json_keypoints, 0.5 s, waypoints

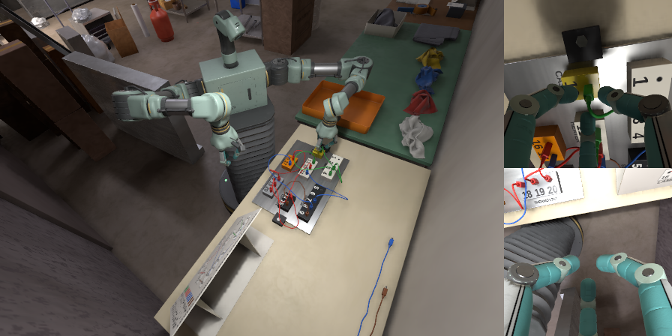R 437 -119 299, 0 0 -100, 0 -100 0, 23, tips 0 -19 146, 17 9 147, -17 10 147. L 344 334 87, -2 -4 -100, 49 87 -4, 26, tips 0 21 147, 19 -10 147, -18 -11 147. Base. Camera 990 -121 947, -59 8 -80, 27 96 -10
{"right": {"points": [436.7, -119.4, 419.0, 436.8, -97.9, 299.0, 436.7, -140.5, 299.0], "thumb": [0.0, -18.9, 146.3], "index": [16.9, 9.4, 146.6], "middle": [-16.9, 10.0, 146.8]}, "left": {"points": [346.9, 338.3, 206.9, 355.8, 354.3, 86.0, 333.0, 314.0, 87.9], "thumb": [0.0, 20.8, 146.8], "index": [18.6, -10.3, 146.7], "middle": [-18.5, -11.0, 146.5]}, "base": [0.0, 0.0, 0.000]}

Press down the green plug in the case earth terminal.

{"right": {"points": [436.6, -119.5, 418.9, 436.7, -98.1, 298.9, 436.5, -140.7, 298.9], "thumb": [0.0, -19.0, 146.3], "index": [17.0, 9.4, 146.5], "middle": [-16.6, 9.8, 146.7]}, "left": {"points": [350.1, 335.6, 201.8, 355.4, 345.0, 81.3, 340.0, 317.7, 82.5], "thumb": [0.0, 12.5, 146.9], "index": [11.1, -6.5, 146.7], "middle": [-11.5, -6.7, 146.6]}, "base": [0.1, 0.1, 0.000]}
